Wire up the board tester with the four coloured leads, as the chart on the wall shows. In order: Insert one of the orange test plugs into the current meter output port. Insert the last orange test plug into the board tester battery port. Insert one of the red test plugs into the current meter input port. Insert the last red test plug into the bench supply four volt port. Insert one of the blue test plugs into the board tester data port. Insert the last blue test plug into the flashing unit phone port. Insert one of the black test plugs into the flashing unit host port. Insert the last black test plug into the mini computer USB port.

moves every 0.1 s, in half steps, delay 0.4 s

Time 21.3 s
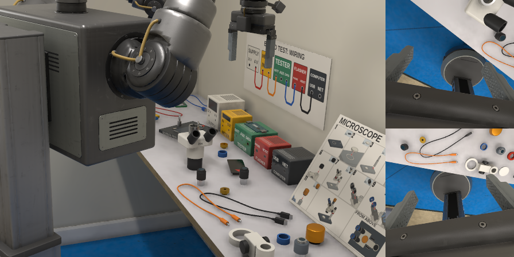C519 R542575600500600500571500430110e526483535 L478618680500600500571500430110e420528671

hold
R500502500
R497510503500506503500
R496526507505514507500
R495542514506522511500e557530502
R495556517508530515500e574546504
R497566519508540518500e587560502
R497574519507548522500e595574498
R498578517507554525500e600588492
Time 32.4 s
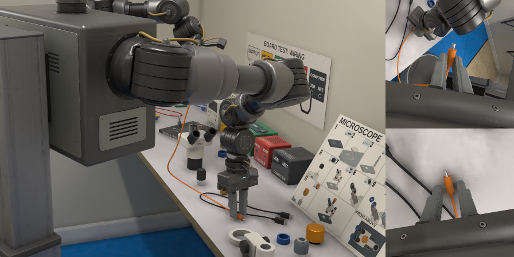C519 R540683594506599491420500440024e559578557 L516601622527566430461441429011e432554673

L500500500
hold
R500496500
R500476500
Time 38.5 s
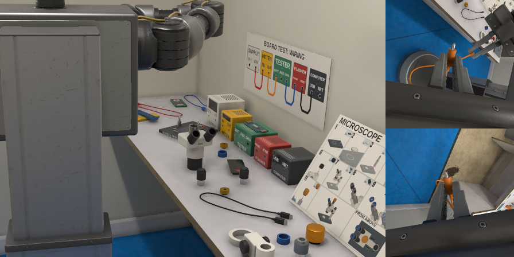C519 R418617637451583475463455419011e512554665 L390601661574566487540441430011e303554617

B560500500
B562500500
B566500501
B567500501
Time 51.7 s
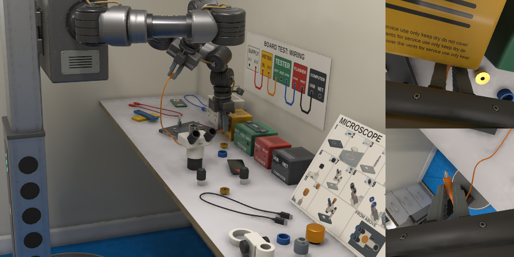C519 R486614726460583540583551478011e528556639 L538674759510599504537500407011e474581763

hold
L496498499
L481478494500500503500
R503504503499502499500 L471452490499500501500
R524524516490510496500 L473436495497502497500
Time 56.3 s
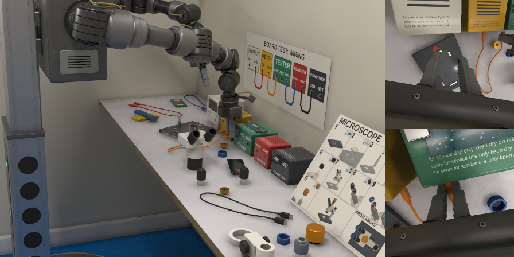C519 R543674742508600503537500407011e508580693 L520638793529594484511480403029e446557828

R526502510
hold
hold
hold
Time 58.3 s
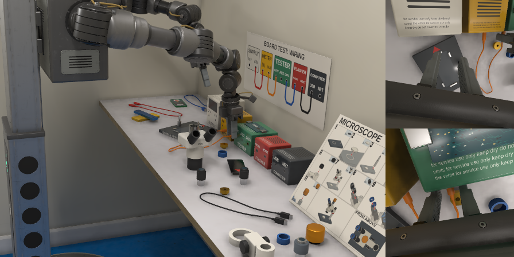C519 R544674742509600504536500407029e509580692 L520638793529594484511480403029e446557828

R481434510515474516500
R487446521521462521500
R493460523521466519500
R498476520516478512500
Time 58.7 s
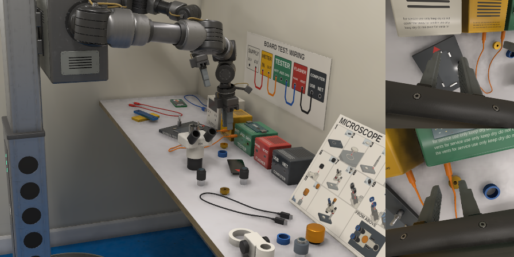C519 R538661741507600506540503408029e517569682 L520638793529594484511480403029e446558828

R499488513507490507500
R500496506503496503500
hold
hold
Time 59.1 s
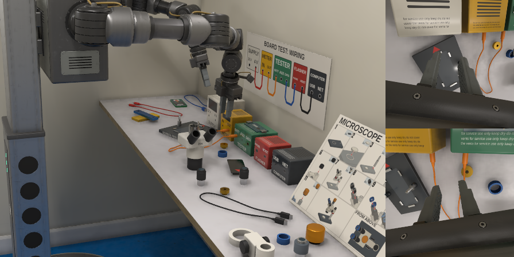C519 R537652745492598520558521422029e520565677 L520638793529594484511480403029e446558828

B500500501
B500500510
B500500526
R496498504 L496500504 B500500544
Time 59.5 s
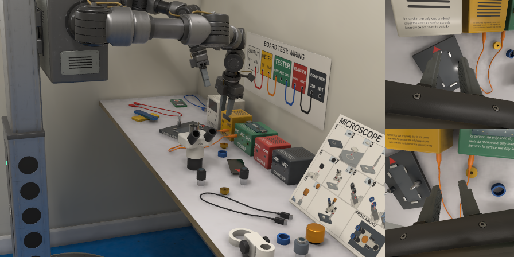C519 R537652746491597521560523423029e520565677 L520638793529594484511480403029e446558828

B500500556
L495500506 B500500562
R499500501 B500500560
B500500554
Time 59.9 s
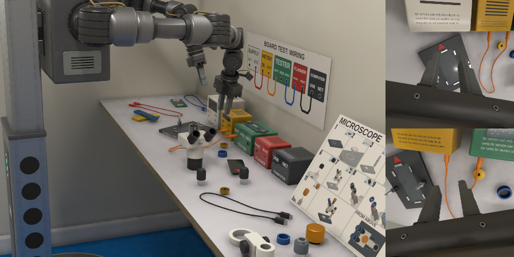C519 R533652756489597521565523427029e521565686 L513638801530594486518480404029e435558832

B500500540
L503498497 B500500523
R503500497
R504500496 L505500497
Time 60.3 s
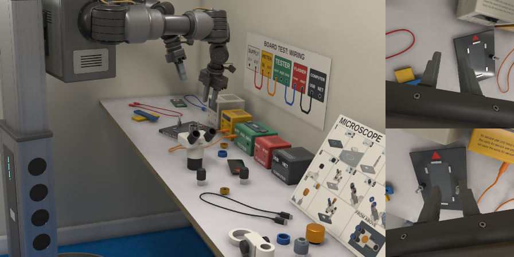C519 R518652781486597518577523440029e519565710 L490638822532594491535480408029e409558838

L504500496
hold
hold
hold
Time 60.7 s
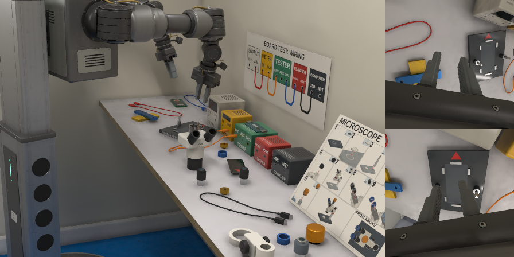C519 R515652785485597518579523443029e518565715 L485638826532594493538480410029e403558838

hold
hold
R497498500500500503500 L482512514503506503500
R493498502502498507500 L461526535504514504500
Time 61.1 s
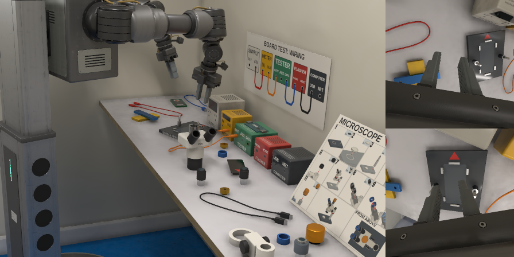C519 R514652785485597518579523443029e519565715 L485638826532594493538480410029e404558838

R487498502502496513500 L440536553509524505500
R486496504502496515500 L429542565513532509500
R486494504503494521500 L421548574515540513500e470500513
R485496502504494525500e496508504 L417550579515546516500e472498510
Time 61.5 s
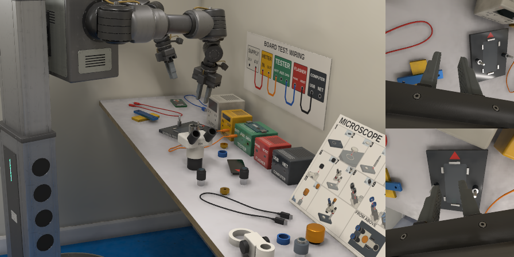C519 R514652785481596518579526444029e519566715 L480642830530595493532483407029e401559839

R483496501506494527500e497514503 L414550579515552516500e475500510
R482494503505494528500 L411552579514554518500e486504507
R482494503506492529500 L411552579511556518500e493510505
R482494503506492529500 L413552578510556516500e495514503
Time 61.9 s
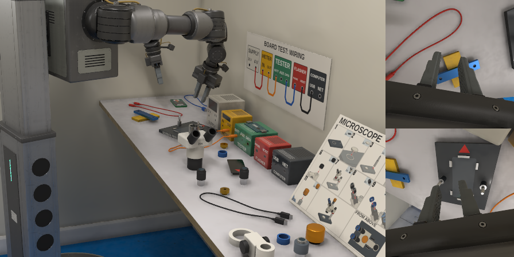C519 R510650786465592520576540448029e518567715 L462652846519598495503495400029e394559842

R482494503506494527500 L420554566508548515500e496524502
R482494503504494522500 L430554555507538514500e494534498
R486494501502496515500 L444550536503524508500
R489494504502498510500 L461540517
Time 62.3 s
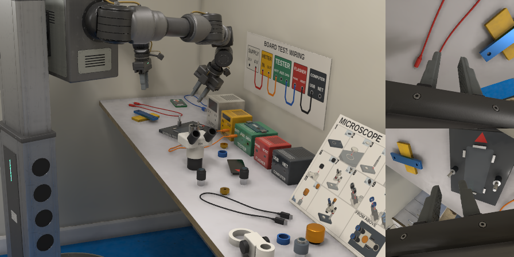C519 R507649787448583521569555454029e515570718 L445662861507600498467500406029e391561843

L479524506
hold
hold
hold
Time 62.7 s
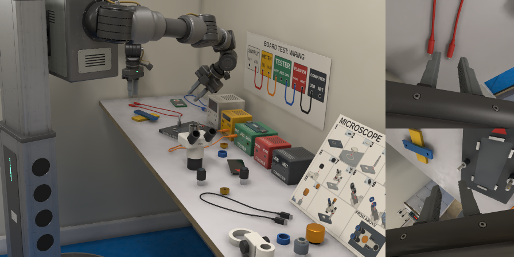C519 R504648787437574521562565457029e512572721 L432674870500600499450499414029e389568843

L496520502501498501495
L492542503501496501500
L493548502
L497538500
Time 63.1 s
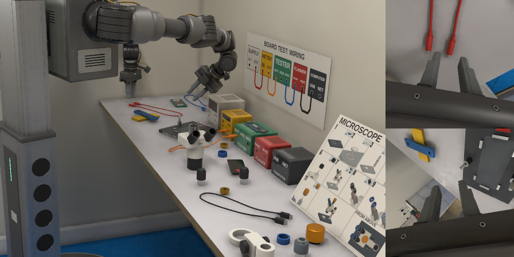C519 R504648787437574521562565457029e512573721 L432674870500600500450500413029e389569843

R499500499 L499522499
L500508500501500499476
L500502500
hold
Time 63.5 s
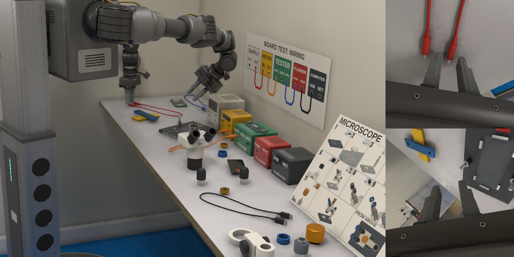C519 R504648787437574521562565457029e512572721 L431683870499600500451500413024e390575842

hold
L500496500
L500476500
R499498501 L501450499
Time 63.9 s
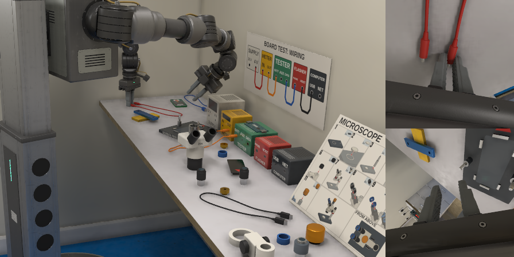C519 R503648787437574521563565457029e512572721 L431684870500600501451500413011e390576842

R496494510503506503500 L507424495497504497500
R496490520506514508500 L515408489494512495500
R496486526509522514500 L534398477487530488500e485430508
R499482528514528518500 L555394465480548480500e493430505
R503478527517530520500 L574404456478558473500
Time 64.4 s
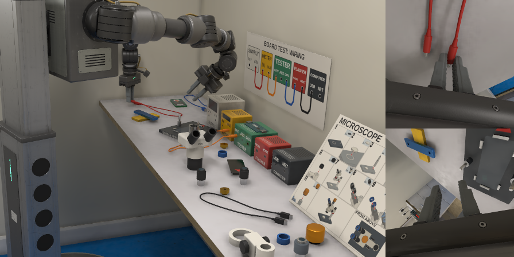C519 R503648788436574523561566457029e512573721 L431674870501600500450500413012e387569844

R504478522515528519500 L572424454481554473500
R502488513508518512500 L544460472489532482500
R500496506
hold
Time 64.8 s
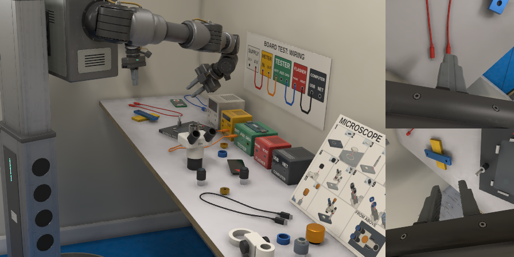C519 R502644794434563541544576453029e518579712 L442653863513598486426500433000e385556844

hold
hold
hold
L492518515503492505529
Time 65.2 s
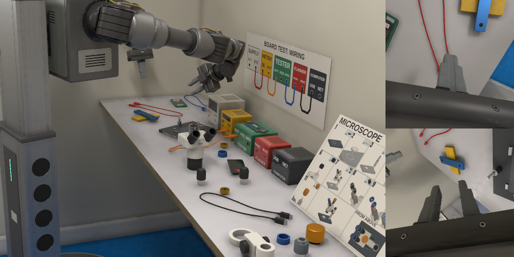C519 R503642796434558548536580452029e521583708 L448648860518596479417503444000e386554844

L485540535506480511500
L478558552511466518500
L474568563514456523500
L473572561517452523500
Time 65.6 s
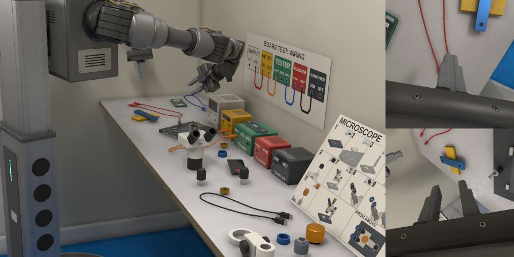C519 R503642796434558548536580453029e521583708 L447650862516597482420502440008e387555844

L474568554520456520500
L474562536515470513500
L478552518507486507500
L486530509
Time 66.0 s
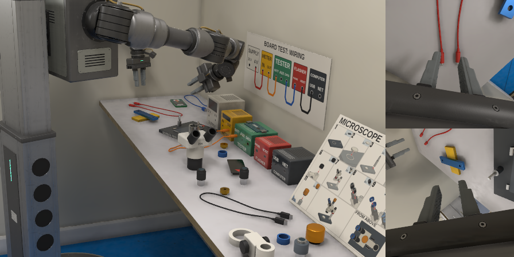C519 R503643796434558548536580452029e521583708 L442663873506600493439498420029e395565841

L496510502
hold
L500498500500498500500
L500498500
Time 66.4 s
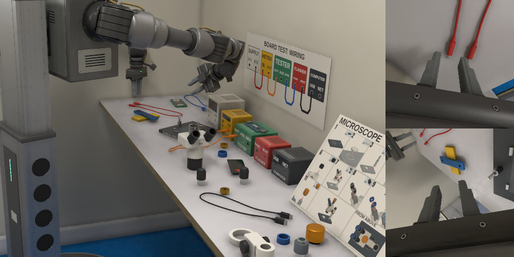C519 R503643796434558548536580452029e521583708 L437674879500600500451500413029e400574839

hold
L499504499500500500495
L494522500
L490540502
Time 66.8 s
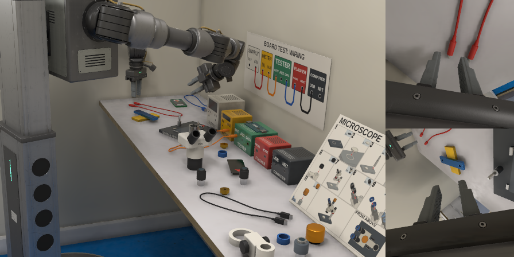C519 R503643796434558548536580452029e521583708 L437674879500600500452500412029e400574839

L493546502501502499500
L496540502
L499524501500500500500
L500508500500500500476
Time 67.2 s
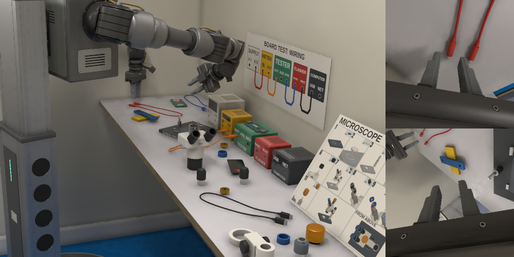C519 R503642796434558548536580452029e521583708 L436678879500600500452500412024e400577838

hold
hold
hold
L500496500
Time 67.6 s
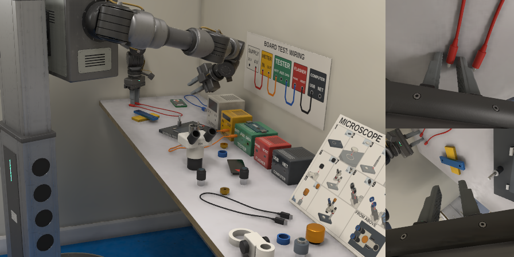C519 R503643796434558548536580452029e521583708 L436684879500600500451500413011e402582836

L500476500
R499500501501500499500 L501452499500502500500
R489498512508502494500 L511436488498516496500
R480496522516504490500 L523432477498532490500
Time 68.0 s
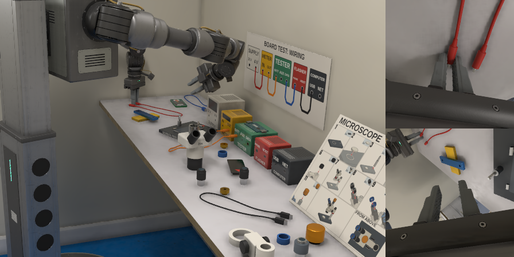C519 R503643796434558548536580452029e521583708 L436684879500600500451500413011e401582836

R480494525522506487500 L540438464499550483500
R483492522525508484500 L554448451501566477500
R486490519526510483500 L563460444506572476500
R487490518526510483500 L567464439508572475500
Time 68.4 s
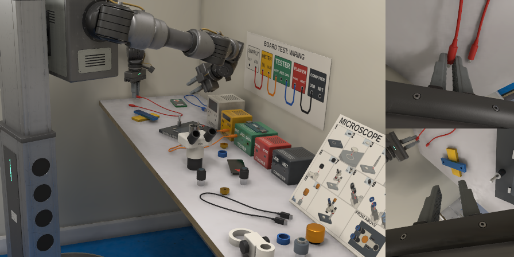C519 R500642800438557554540582458029e522586705 L439670876505600499437503422011e395571841

R490492518523508483500 L568470438508570475500
R487494518520508483500 L571472435513570474500
R487494521520508483500 L574474435515568474500
R486498522519508485500 L575474433517564475500
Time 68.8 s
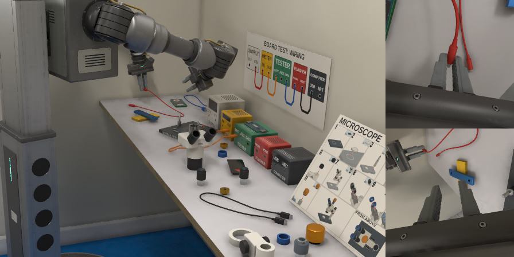C519 R497640803448554566547583469029e524594696 L451662865520598498411517459011e389562844

R485502526516506485500 L579474429520562475500e524484494
R482506532512506487500 L581472427523558475500
R482510535508504491500 L574472432520548478500
R481516537507502495500 L566474438516538482500
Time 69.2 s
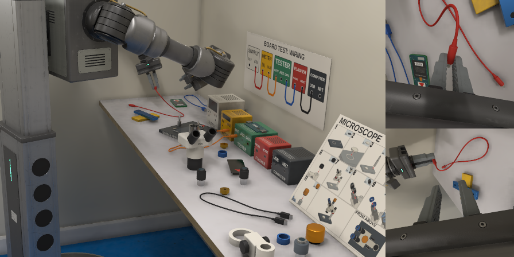C519 R494640809460549578557580479029e523600692 L469656849537592494409538516011e390559843

R482516535 L552476450509524490500
R485514529 L539480462504510496500
R491510516 L521488479501504499500
R496504504
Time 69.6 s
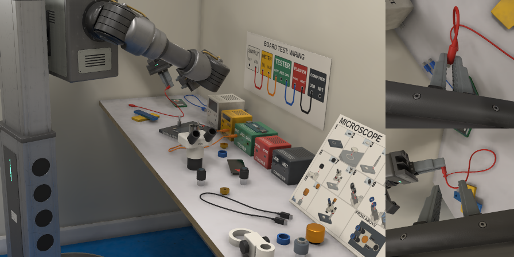C519 R490642816464546581561577483029e518604697 L485650835548587492426546550011e397557841

L500498500
hold
L500500500
hold
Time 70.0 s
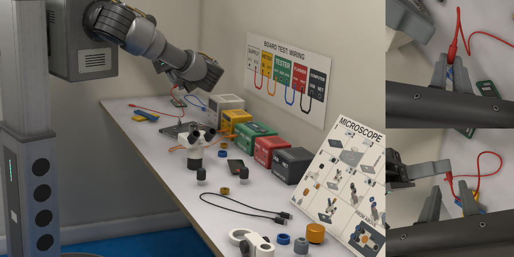C519 R489644819464546581561578483029e515605701 L489648831549587491428546553011e400556839

hold
hold
L499500501
hold
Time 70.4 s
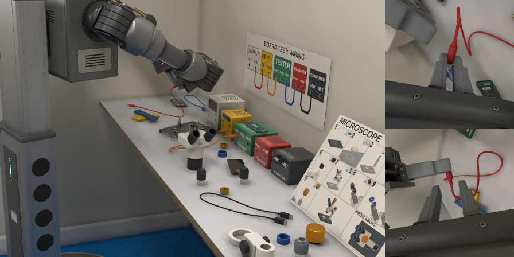C519 R489644819464546581561578483029e515605701 L489648832549587491428546553011e400556839

hold
hold
R493512520
R484522539e473494543
R479524542497500500500
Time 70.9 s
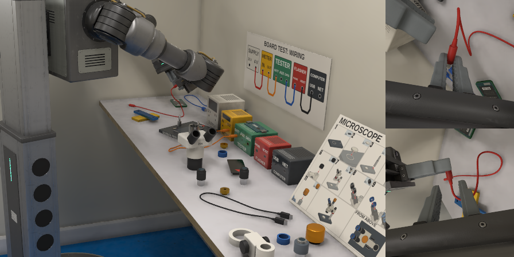C519 R489644819464546581561578483029e515605701 L489648832549587491428546553011e400556839

R484520536
R491512522500502500500
R496504507501502499471
R500500500500500500500
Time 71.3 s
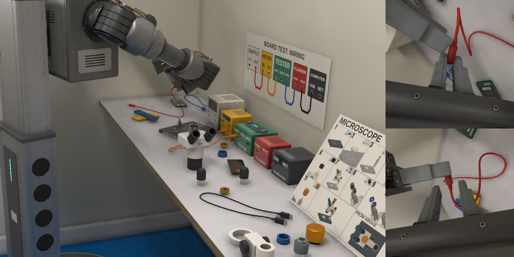C519 R486648826464546581561577482029e510604707 L489648832549587491428546553011e400556839

hold
hold
hold
hold
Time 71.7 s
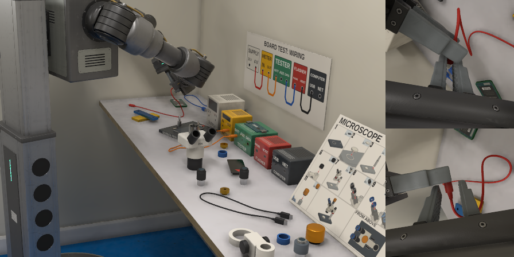C519 R485649829465547581561577482026e507604711 L489648832549587491428546553011e400556839

L500500497500500500518
hold
hold
hold
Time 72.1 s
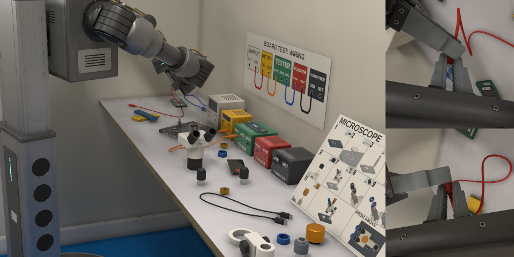C519 R485649829465547581561577482010e507604711 L489648832549587491428546553011e400556839

L499496501
L487476502
L473456506499496501500e471460509
L454460516491476510500
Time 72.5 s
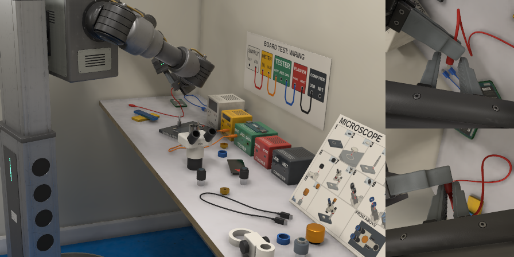C519 R485649829465547581561577482010e507604711 L489648832549587491428546552029e400556839

L441476525480454520500
L430502540475438526500
L420520552474428530500
L411536558477424533500
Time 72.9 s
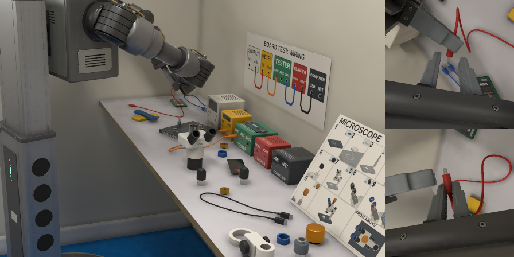C519 R485649829465547581561577482010e508604711 L481641834546589493420544541029e395550841

L412542561481424531500e483514507
L412548561485424529500e488518505
L414552561489424528500
L413562562492424527500
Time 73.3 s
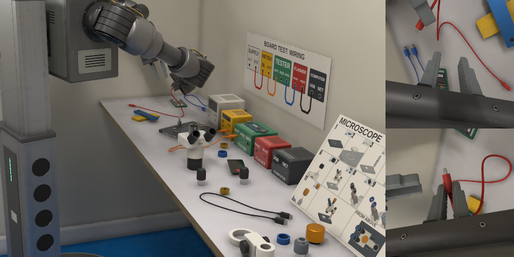C519 R485649829465547581561577482010e508604711 L466645843531595495405531493029e389551843

L415566563494426524500
L423568560500434521500
L437566553501448517500
L458560538502470510500
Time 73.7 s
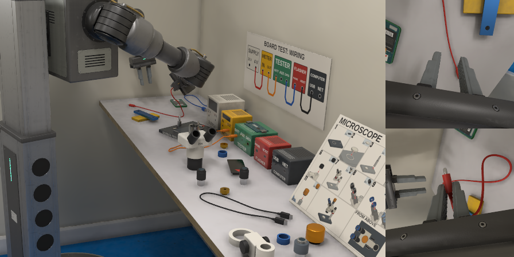C519 R485649829465547581561577482010e507604711 L447656857513599498421509439029e386557844

L479548524
L492528512501500501500
hold
hold
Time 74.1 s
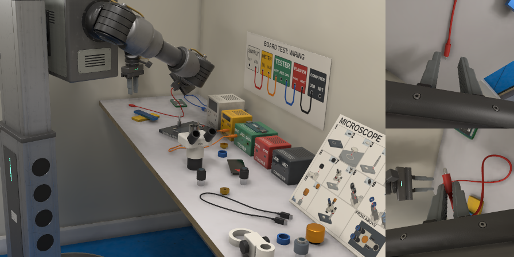C519 R485649829465547581561577482010e507604711 L433672868501600500450500413029e387567844

L500498500
L500502500500500500495
L496520502
L492540501500498500500
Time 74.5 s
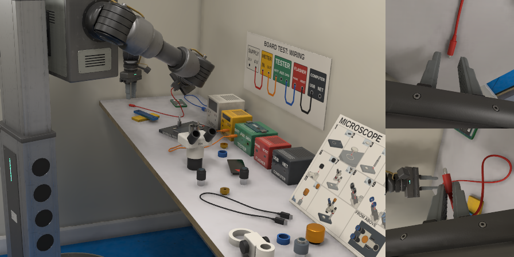C519 R485649829465547581561577482010e507604711 L432674869500600500450500414029e388570843

L493544499
L499538499e512522492
L500522500
L500508500500500500476
